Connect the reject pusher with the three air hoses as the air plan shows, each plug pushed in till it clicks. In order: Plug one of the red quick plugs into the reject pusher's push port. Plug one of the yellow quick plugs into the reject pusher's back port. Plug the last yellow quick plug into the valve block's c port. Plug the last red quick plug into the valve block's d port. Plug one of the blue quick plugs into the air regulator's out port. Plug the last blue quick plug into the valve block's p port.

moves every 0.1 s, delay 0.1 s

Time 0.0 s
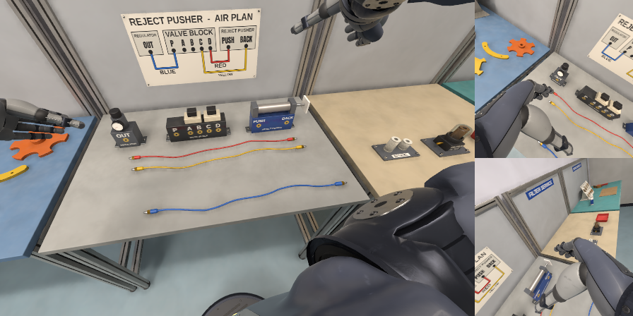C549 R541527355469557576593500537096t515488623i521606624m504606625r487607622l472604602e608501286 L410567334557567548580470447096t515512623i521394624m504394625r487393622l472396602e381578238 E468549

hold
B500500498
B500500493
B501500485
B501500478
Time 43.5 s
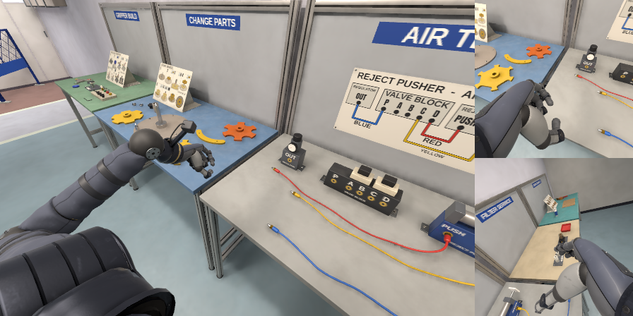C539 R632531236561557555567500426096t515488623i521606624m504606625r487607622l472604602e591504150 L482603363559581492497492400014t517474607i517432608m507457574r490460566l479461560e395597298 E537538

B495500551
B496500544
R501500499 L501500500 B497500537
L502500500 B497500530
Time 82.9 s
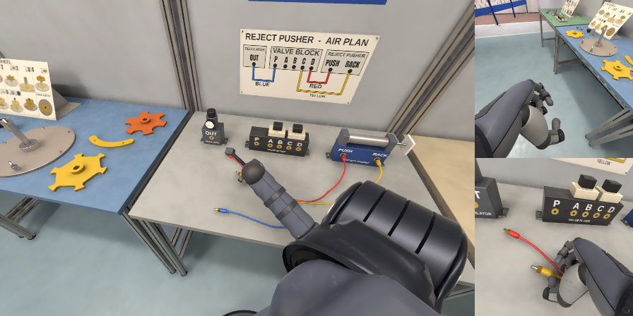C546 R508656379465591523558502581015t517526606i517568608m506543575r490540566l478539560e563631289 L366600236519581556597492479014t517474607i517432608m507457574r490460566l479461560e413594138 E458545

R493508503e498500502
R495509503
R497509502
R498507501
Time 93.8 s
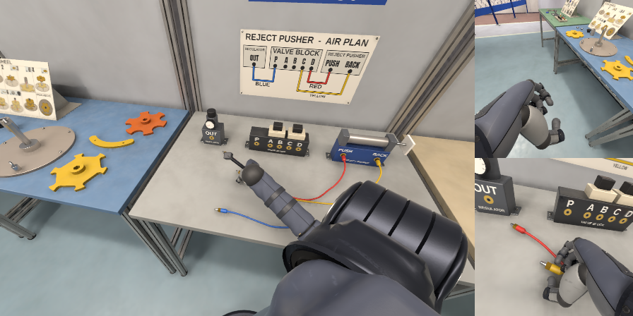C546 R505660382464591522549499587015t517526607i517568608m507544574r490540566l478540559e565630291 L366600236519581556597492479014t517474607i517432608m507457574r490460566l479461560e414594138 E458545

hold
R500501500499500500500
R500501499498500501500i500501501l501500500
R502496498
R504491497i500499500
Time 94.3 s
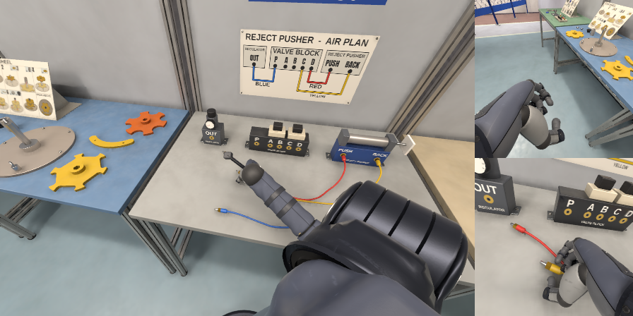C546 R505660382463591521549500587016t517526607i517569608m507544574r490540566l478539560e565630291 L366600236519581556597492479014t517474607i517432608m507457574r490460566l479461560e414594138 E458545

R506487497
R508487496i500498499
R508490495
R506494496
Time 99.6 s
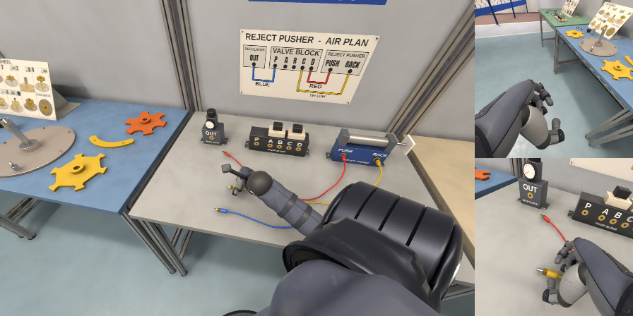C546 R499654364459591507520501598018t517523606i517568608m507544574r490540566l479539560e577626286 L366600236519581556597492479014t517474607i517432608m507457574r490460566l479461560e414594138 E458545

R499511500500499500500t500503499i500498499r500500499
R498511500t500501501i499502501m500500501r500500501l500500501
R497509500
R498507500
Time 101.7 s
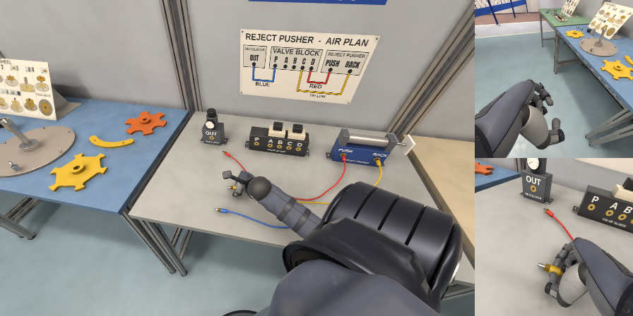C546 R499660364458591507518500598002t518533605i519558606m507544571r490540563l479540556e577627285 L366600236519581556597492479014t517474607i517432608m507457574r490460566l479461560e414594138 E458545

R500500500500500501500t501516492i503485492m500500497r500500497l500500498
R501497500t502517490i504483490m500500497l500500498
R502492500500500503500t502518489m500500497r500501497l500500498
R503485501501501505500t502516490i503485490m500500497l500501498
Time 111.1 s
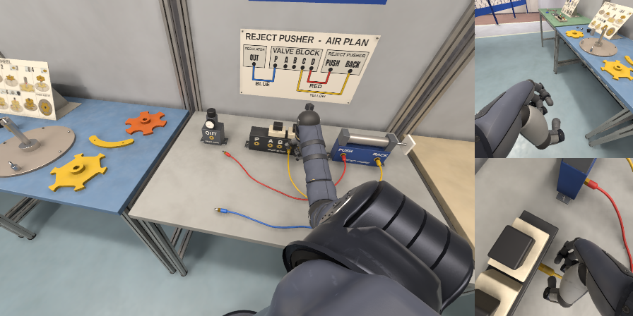C546 R558645404450578537582557490014t517526606i517568608m507544574r490541564l479540557e561622313 L366600236519581556597492479014t517474607i517432608m507457574r490460566l479461560e414594137 E458545

R480476476505488493500
R467480477505486492500r500499501e504506485
R455487479505485491500l501499501e500505489
R446492482505484491500e495505494
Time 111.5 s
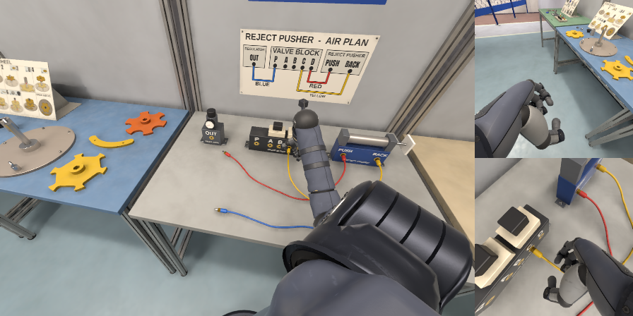C546 R550635394453581534588547508014t517527606i517568608m507544574r490541566l478540559e564625307 L366600236519581556597492479014t517474607i517432608m507457574r490460566l479461560e413594138 E458545

R442498490505484491500e490503500
R442502499505484491500e486500507
R443507509506484492500e483498513
R446512518506485492500e481497517
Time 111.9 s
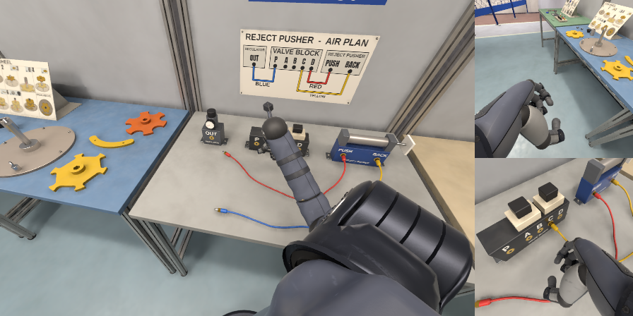C546 R526634389457585530589533532014t517527606i517568608m507544574r490540566l479539560e560626307 L366600236519581556597492479014t517474607i517432608m507457574r490460566l479461560e414594138 E458545

R451515524505485491500e481494519
R456517526505484491500e481493518
R463520526506484492500e486494514
R471522524506485492500
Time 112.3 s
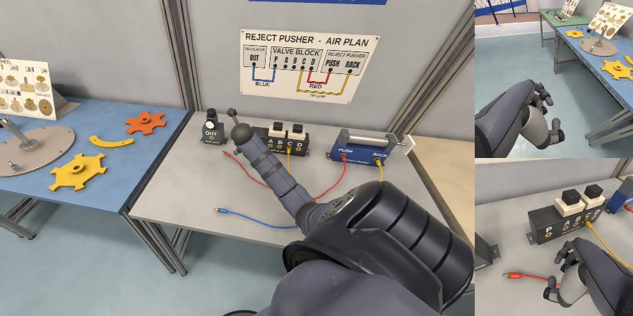C546 R504640398463589528582518554014t517527606i517568608m507544574r490540566l479539560e552624314 L366600236519581556597492479014t517474607i517432608m507457574r490460566l479461560e414594137 E458545

R481521521506487492500
R488519518505489494500
R493515513503491496500
R496509508502494497500
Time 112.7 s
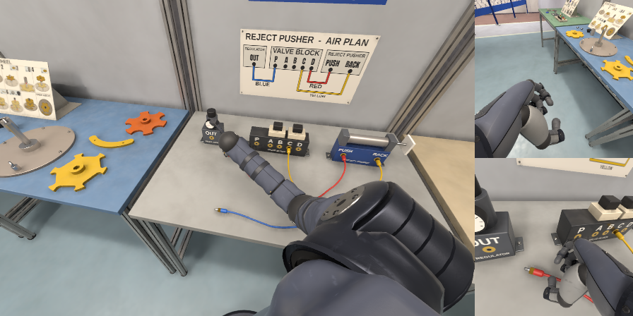C546 R495650407468590528571504571014t517527606i517568608m507544574r490540566l479539560e548622318 L366600236519581556597492479014t517474607i517432608m507457574r490460566l479461560e414594137 E458545

R499504504
hold
hold
hold
R499503501
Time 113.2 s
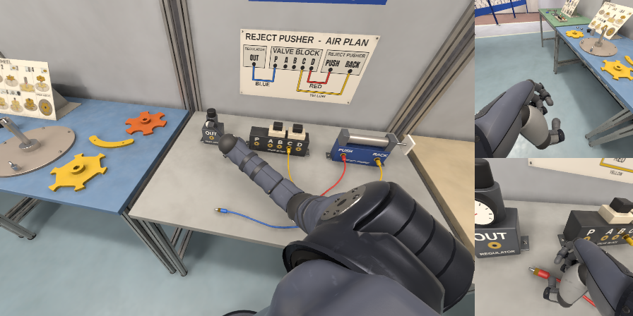C546 R493652409469591528567500574014t517527606i517568608m507544574r490540566l479539560e548621319 L366600236519581556597492479014t517474607i517432608m507457574r490460566l479461560e414594138 E458545

R496505503
R493509504
R492511505501500500500
R494511504
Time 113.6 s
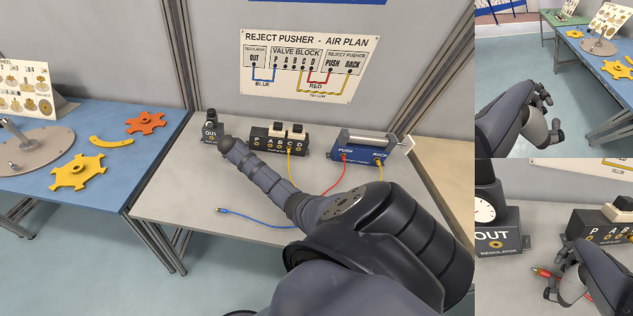C546 R492653410469591528567500574014t517527606i517568608m507544574r490540566l479539560e546621319 L366600236519581556597492479014t517474607i517432608m507457574r490460566l479461560e414594138 E458545

R496510503
R498509502
R498508501
R498506501
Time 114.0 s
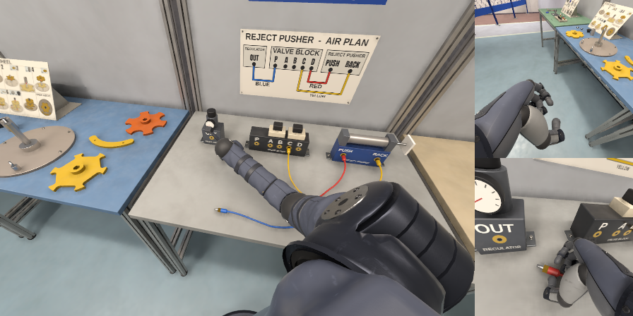C546 R490659412469591528567500574014t517527606i517568608m507544574r490540566l479539560e543621319 L366600236519581556597492479014t517474607i517432608m507457574r490460566l479461560e414594138 E458545

R499503501
R500502500
hold
hold
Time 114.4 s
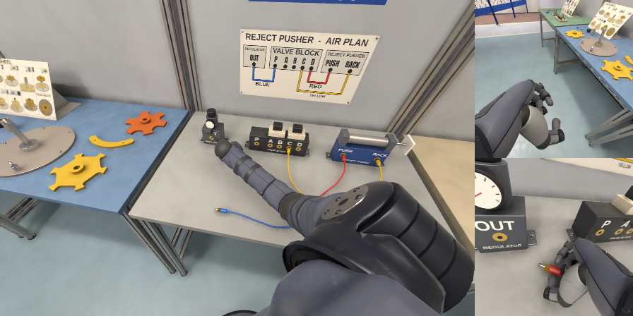C546 R489660412469591529567500574014t517527606i517567608m507544574r490540566l479539560e542621320 L366600236519581556597492479014t517474607i517432608m507457574r490460566l479461560e414594138 E458545

Rt500504501i500495500
hold
Ri500495500
Rt500503500i501495500
Ri501495500
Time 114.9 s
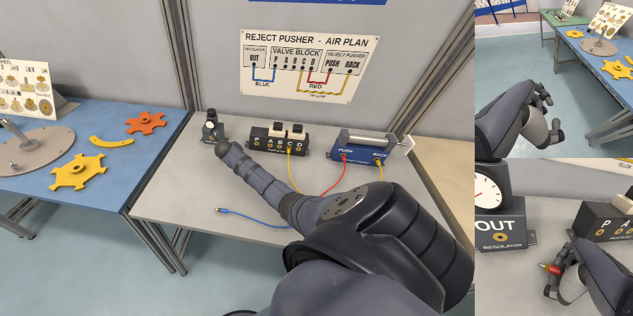C545 R489660412468591529567500574008t518530606i518563608m507544574r490540566l479539560e542621320 L366600236519581556597492479014t517474607i517432608m507457574r490460566l479461560e414594138 E458545

Rt500502500i501495500
Rt500498500i500499500
Rt500506497i501493496m500500499r500501499l500500499
Rt501514493i502487492m500500497r500500497l500500497
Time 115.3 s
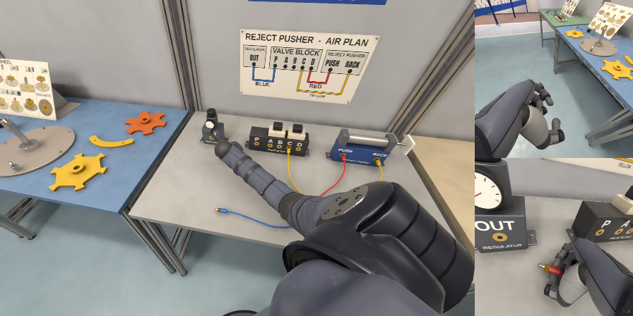C546 R489660412469591529567500574006t518531606i519559608m507544574r490540566l479539560e542621319 L366600236519581556597492479014t517474607i517432608m507457574r490460566l479461560e414594138 E458545

Rt502519490i504483489
Rm500500497r500500497l501500497
Rt502519491i504483490m500500497r500500497l501501497
Rt502519490m500500497r500500497
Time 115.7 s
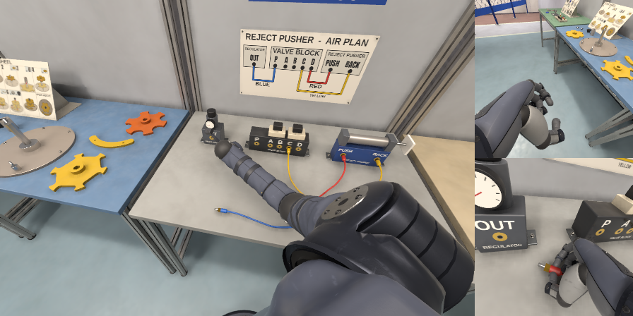C546 R489660412469591529567500574002t518534605i519557607m507544571r490540562l479539556e542621320 L366600236519581556597492479014t517474607i517432608m507457574r490460566l479461560e414594138 E458545

R501500500500500501500m500500497r500500497l500500498
R501498499501500501500i504482489m500500497r500500497l500500498
R501492497502501502500
R502485495503501504500t502517490i504484490m500500497r500501498l500501498e511501496
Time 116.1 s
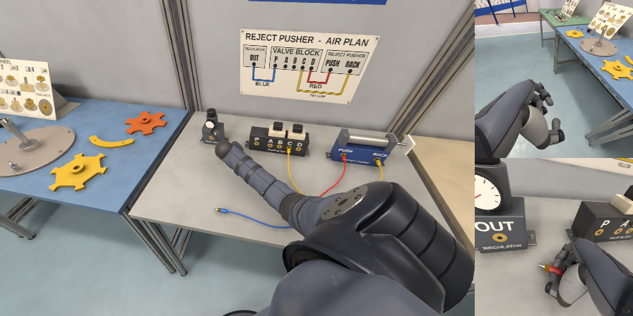C546 R489660412468590529567500574002t518534606i518557607m507544567r491540559l479540554e543622319 L366600236519581556597492479014t517474607i517432608m507457574r490460566l479461560e414594138 E458545

R505477489503502506500t501512493i502488493m500500497r500501498l500501498e515502494
R508470483502504507500t501508496i502492496e515504491
R511465476500507507500t501509495i501491495m500501498r499501499l500501499e513506489
R514461470498510507500t502511493i498489493e509506489
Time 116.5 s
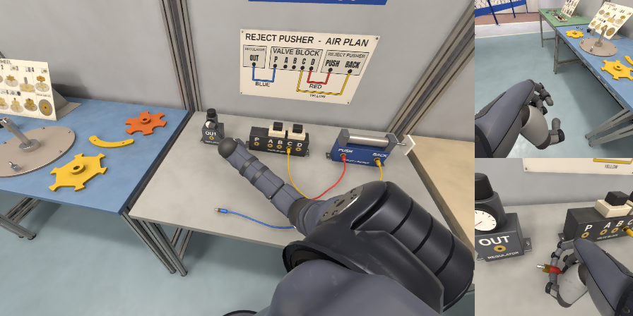C546 R492648406461586534570504571002t517534606i522557608m507544564r491541557l479541551e548623316 L366600236519581556597492479014t517474607i517432608m507457574r490460566l479461560e414594138 E458545

R518460467497512507500t502513493i500487492r499502499e507506489
R522462467496513508500t502515491i499485490l500501500e505505490
R530469470495513508500t503517490i498484489e507504490
R539478474494514507500t503518489i502482487e512504488
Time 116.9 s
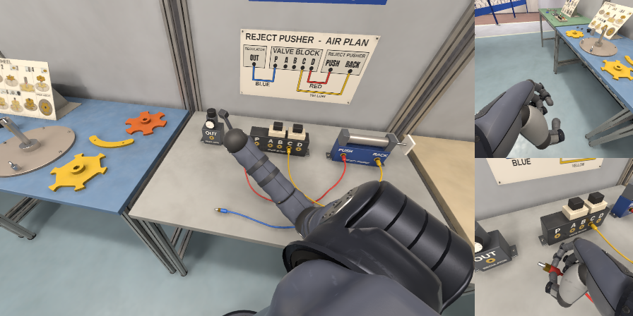C546 R500632392458582538581515557002t518534606i520557608m507545563r490542556l478542551e552625311 L366600236519581556597492479014t517474607i517432608m507457574r490460566l479461560e414594138 E458545

R547487480494514507500
R554495485495513508500
R558500487495513508500
R559503488495513508500e520503478
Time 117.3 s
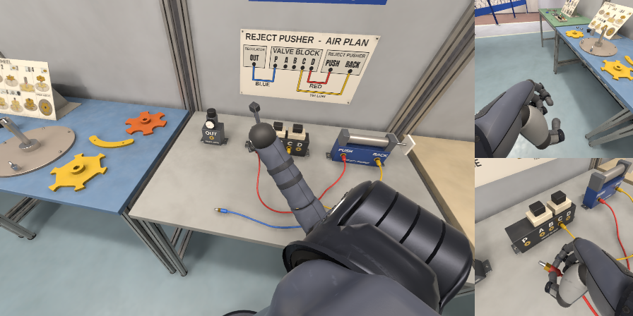C546 R518627385456581540587527541002t518534606i518557608m507545563r490543556l478542551e559628304 L366600236519581556597492479014t517474607i517432608m507457574r490460566l479461560e414594137 E458545

R558507492495514507500e517502480
R556513497495514507500t502516491i504484489e512502482
R551521503495513507500t501512494i503487492m500500499r500501499l500500499e507502485
R545528509495513507500t501508496i502490494e503501490
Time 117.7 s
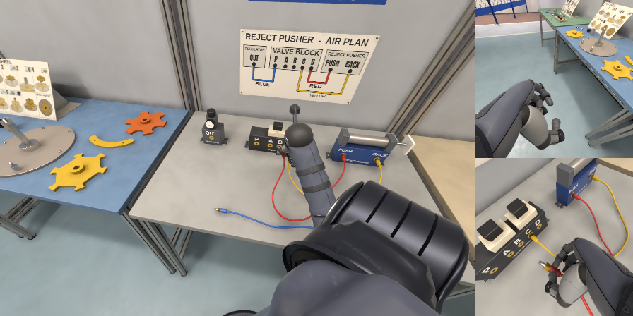C546 R543630382455578543589540520002t519534606i518557608m507545563r490543556l478542551e566629295 L366600236519581556597492479014t517474607i517432608m507457574r490460566l479461560e414594138 E458545

R537531513495514507500i502491494e498501498
R529531515495514507500t501510495i503489493l501500500e494501504
R519527516496513507500t501512493i503487491m500500501e492500509
R510522515497511506500t501514492i502485490r500500501
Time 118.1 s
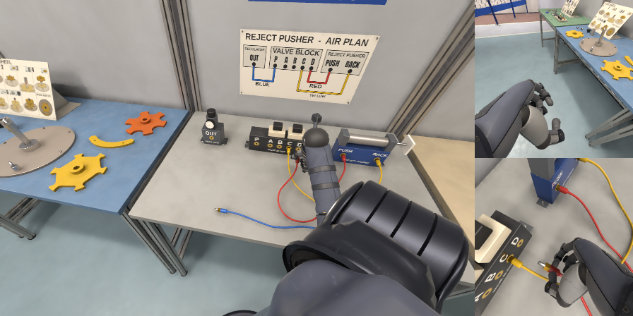C546 R561644388455576546585552496002t519534606i522557609m507545562r490543555l478542550e566630293 L366600236519581556597492479014t517474607i517432608m507457574r490460566l479461560e414594137 E458545

R505516512497509504500t501516491i500483488l500500501
R502510509498506503500t502518489i503482487
R501505505499503502500t502516490i504484488
Rt501512494i503487492m500500499r500500499l500500499
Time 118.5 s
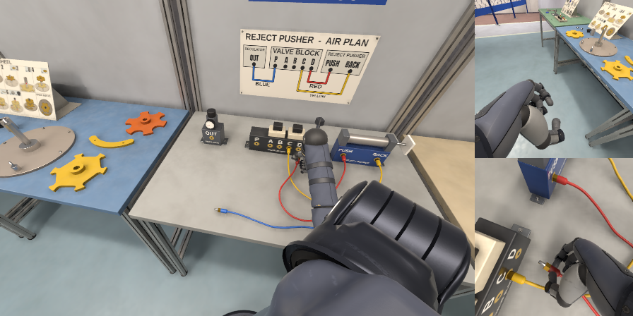C546 R563650392455575548581557485002t519534606i519557608m507545563r490543556l478542551e562629297 L366600236519581556597492479014t517474607i517432608m507457574r490460566l479461560e414594137 E458545

R500500500t500507496i501491494
hold
Rl501500500
R500500501m500500501
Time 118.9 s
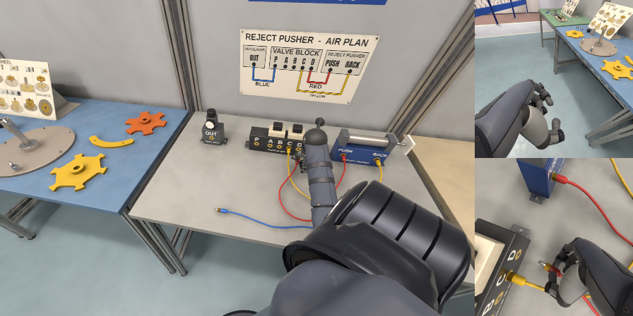C546 R563651393455575549580558484002t519534606i518557608m507545562r490543555l478542550e562629298 L366600236519581556597492479014t517474607i517432608m507457574r490460566l479461560e414594138 E458545

R501500503499498500500
R502499507498496500500
R503499510498493500500
R504499512497492500500
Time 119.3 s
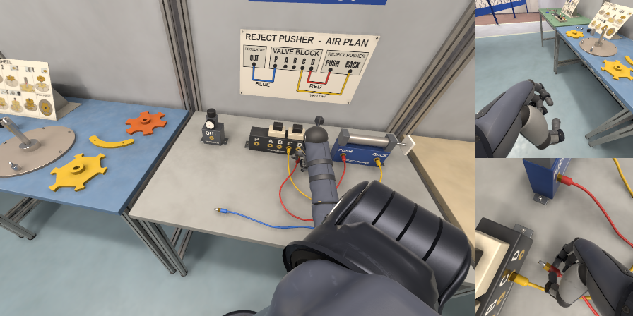C546 R564651394454576546581557486002t519534606i518557608m507545563r490543555l478542550e563628300 L366600236519581556597492479014t517474607i517432608m507457574r490460566l479461560e414594138 E458545

R505500513497492500500
R504499512498493501500
R503499510499495501500
R502499507499498500500
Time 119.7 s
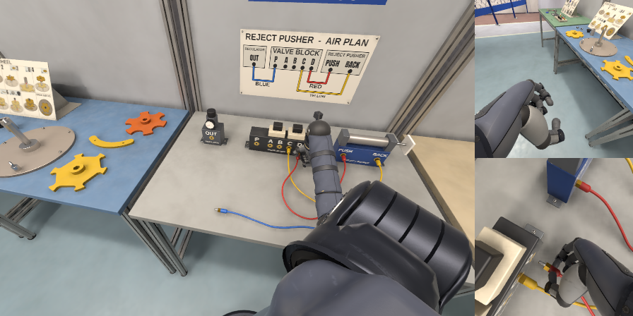C546 R565651399449577538582557493002t519534606i518557608m507545563r490543555l478542550e565625306 L366600236519581556597492479014t517474607i517432608m507457574r490460566l479461560e414594137 E458545

R501500504
R501499503
hold
R500500500
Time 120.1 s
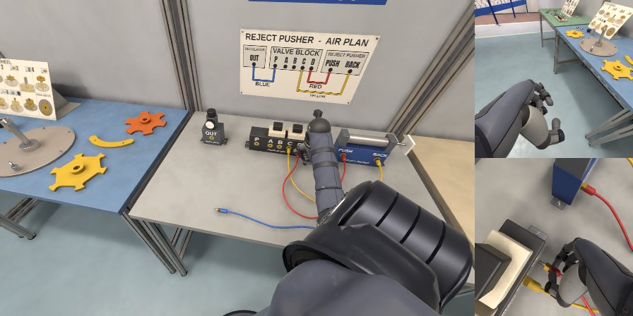C546 R566650402448578536582557494002t519534606i518557608m507545563r490543555l478542550e566623308 L366600236519581556597492479014t517474607i517432608m507457574r490460566l479461560e414594137 E458545

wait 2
R501500501
hold
R501500503
R501500503
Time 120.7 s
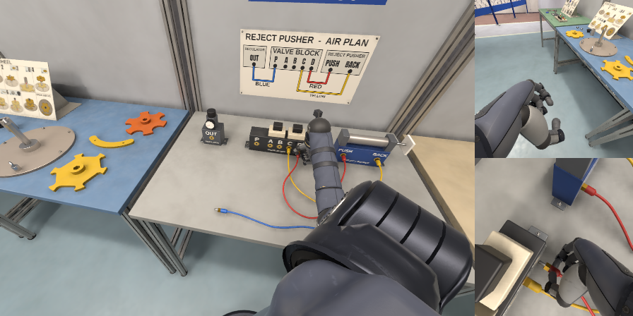C546 R566651402448578536582557494002t519534606i518557608m507545563r490543555l478542550e566623309 L366600236519581556597492479014t517474607i517432608m507457574r490460566l479461560e414594137 E458545

R501500504
R501500504
R501499503
R502498503
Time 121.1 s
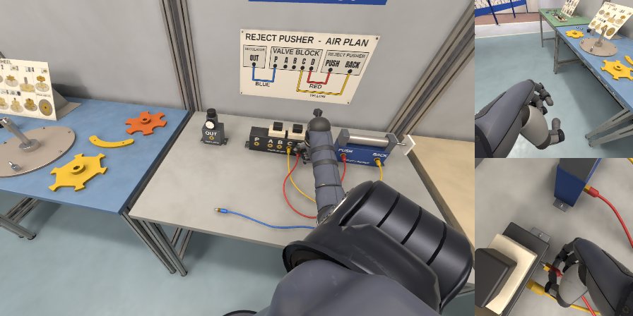C546 R566651404448578536582557494002t519534606i518557608m507545563r490543555l478542550e566622310 L366600236519581556597492479014t517474607i517432608m507457574r490460566l479461560e414594138 E458545

Rt500509495i502489493l500500501
R501499503t501511494i503487491
Rt501513493i503485490
Rt502515492i504484489
